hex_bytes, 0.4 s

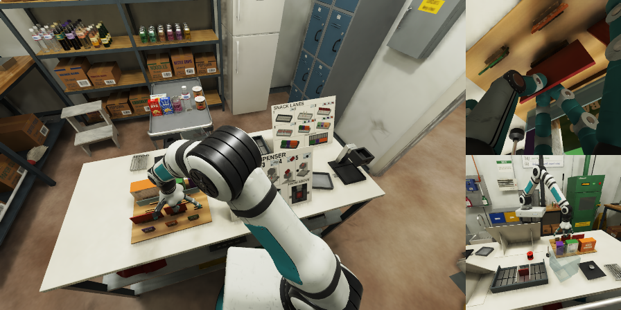R -249 767 362, 0 100 0, -28 0 96, 1, tips 0 -7 146, 94 -31 143, 6 7 148, -6 7 146, -93 -30 143. Base. Camera 854, 0 76 65, 100 0 0

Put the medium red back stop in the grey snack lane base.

67795E55B72E8087FFFAE8008008007DF80981180780881180080080080E802802800800800
